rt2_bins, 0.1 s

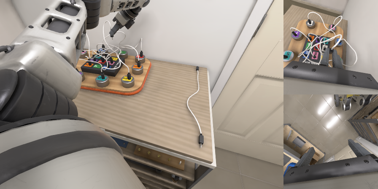R 342 -380 292, 0 0 -100, 0 100 0, 110. L 434 664 206, -36 61 -71, 86 51 0, 12. Base. Head 49 44. Camera 94 62 424, 48 54 -69, 75 -66 0

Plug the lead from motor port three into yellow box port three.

0 128 128 128 128 128 128 0 128 128 119 128 128 128 255 128 128 128 128 128
